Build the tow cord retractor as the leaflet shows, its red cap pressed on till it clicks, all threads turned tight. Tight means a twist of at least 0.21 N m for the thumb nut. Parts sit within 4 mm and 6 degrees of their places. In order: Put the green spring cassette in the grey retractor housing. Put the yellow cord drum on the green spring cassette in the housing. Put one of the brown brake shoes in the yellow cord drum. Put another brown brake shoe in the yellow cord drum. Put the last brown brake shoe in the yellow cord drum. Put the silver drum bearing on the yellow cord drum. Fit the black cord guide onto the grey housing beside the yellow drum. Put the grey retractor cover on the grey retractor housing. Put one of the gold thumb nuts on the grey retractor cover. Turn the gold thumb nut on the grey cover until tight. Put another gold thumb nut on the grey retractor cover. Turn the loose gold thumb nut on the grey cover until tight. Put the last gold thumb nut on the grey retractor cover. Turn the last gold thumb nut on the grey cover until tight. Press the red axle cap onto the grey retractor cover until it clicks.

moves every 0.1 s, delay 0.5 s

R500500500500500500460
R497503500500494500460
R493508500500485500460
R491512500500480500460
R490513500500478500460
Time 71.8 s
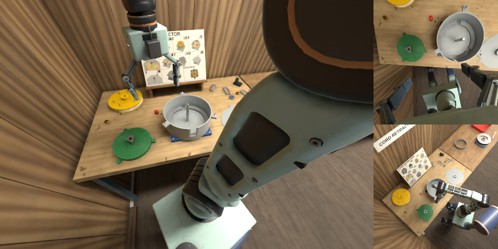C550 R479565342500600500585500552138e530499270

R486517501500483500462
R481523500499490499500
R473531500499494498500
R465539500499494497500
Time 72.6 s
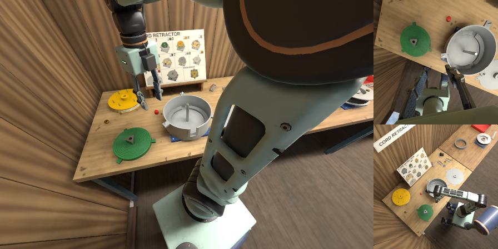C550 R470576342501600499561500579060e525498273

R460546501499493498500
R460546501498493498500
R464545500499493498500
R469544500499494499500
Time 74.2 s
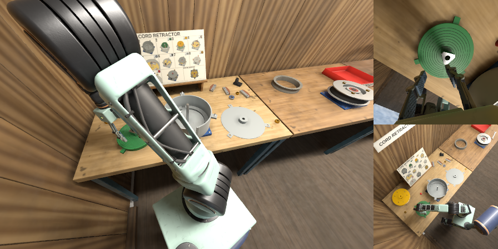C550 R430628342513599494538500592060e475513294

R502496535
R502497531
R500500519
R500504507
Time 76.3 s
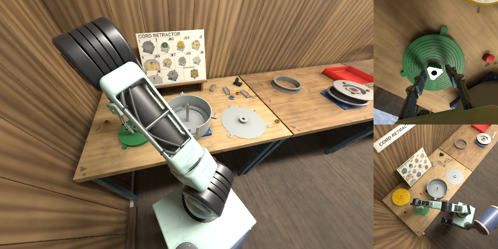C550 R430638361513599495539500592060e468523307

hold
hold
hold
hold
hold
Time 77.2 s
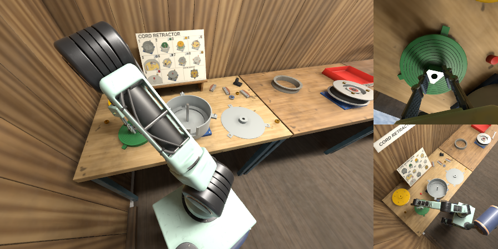C550 R430642361513599495539500592039e467524307

R500453501
R501443500
R501441500501501500500
R505446501
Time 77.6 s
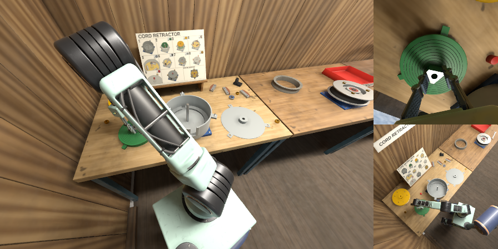C550 R430641361513599495539500592039e467524307

R514451503500502500500
R526454505500504501500e519486491
R540464508500507501500
R550475509500508500500
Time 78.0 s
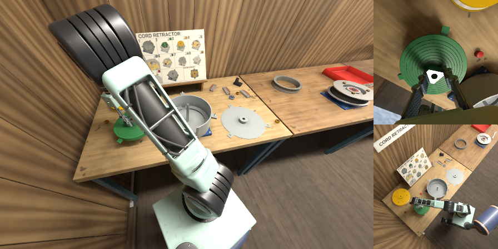C550 R430623361513599495539500592039e473518304

R555484511499509499500
R555488511499509500500
R557489511500509500500
R557489511500509499500
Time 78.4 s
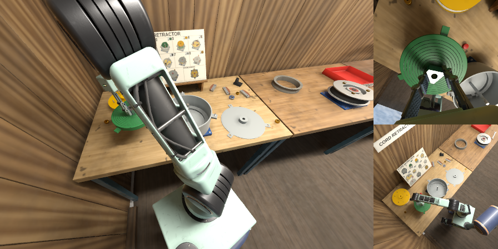C550 R438603363513599495544499590039e480512300

R557489511500509499500
R555490511500509500500
R556489511500509500500
R555490511500509500500
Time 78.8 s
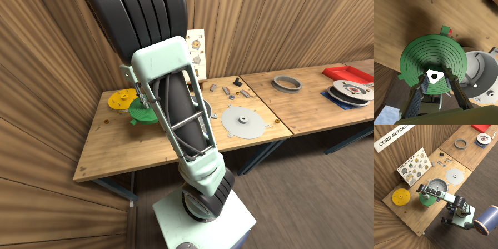C550 R462598368511599492555500583039e492507297

R548496509500508499500
R538501507500506499500
R520502504500503499500
R506500502
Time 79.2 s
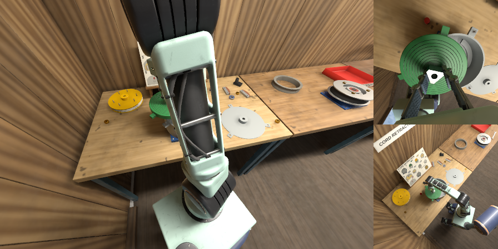C550 R486595373510599491566500575039e500504297

R499498500500500500500
hold
hold
hold
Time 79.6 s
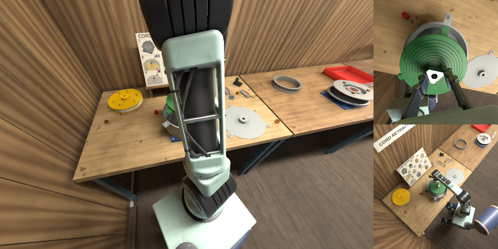C550 R506596377509599490574500568039e505504299

hold
R499495499
hold
hold
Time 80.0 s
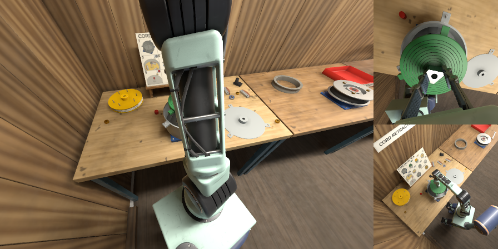C550 R506597378510599490574500567039e504504300

hold
R499503502
R499509504
R500508503500500500500
R501502501
R500500499
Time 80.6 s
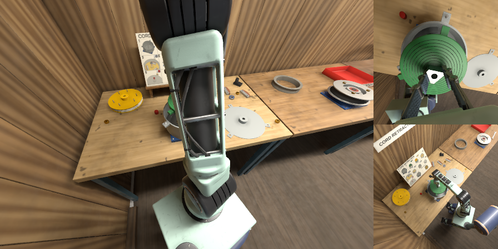C550 R506596378510599490574500567039e505504299

R500500499
R500499499
hold
R500496499
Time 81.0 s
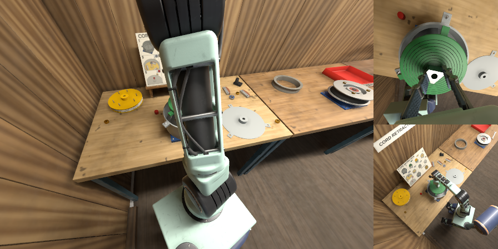C550 R506601379510599490574500567039e503505301

hold
R500498499
R500509499
R500523499
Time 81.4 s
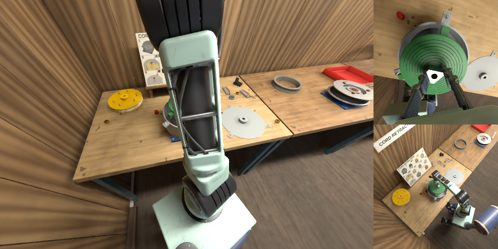C550 R506602379509599490574499567039e503505302

R499533499e489507512
R499539499
R499541499
R499540499
R499529499
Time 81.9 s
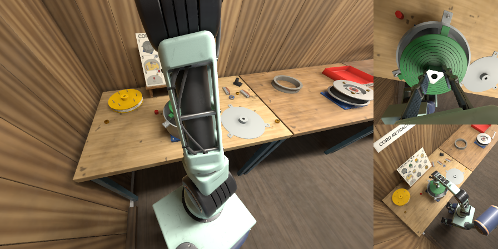C550 R506606379509599491574499567039e503505303

R499516499
R499508499
R499505499
R499503499
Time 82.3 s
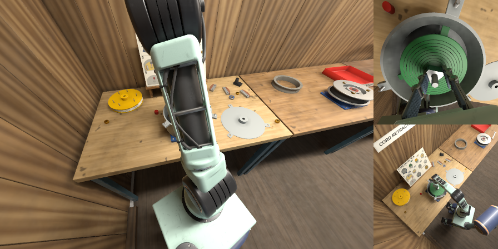C550 R506624379510599490574499567039e498509309

R499503499
hold
hold
R499502499500500500516
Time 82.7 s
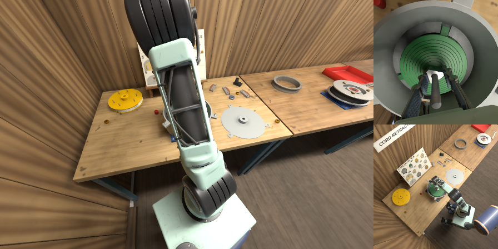C550 R506633379510599490574499567039e496512314

hold
hold
hold
hold
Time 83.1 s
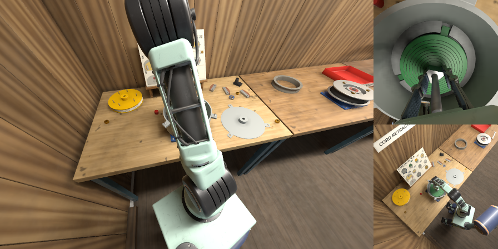C550 R506635379510599490574499567039e495513315

hold
R500486499
R500471500
R498459501
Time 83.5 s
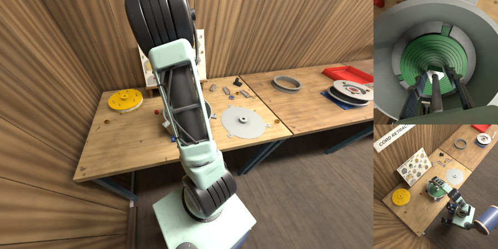C550 R506635379509599491574499567055e495513315

R492456504501500501518
R477462511503500503500
R463473518504499504500
R452489523505499505500
R448501524506500506500
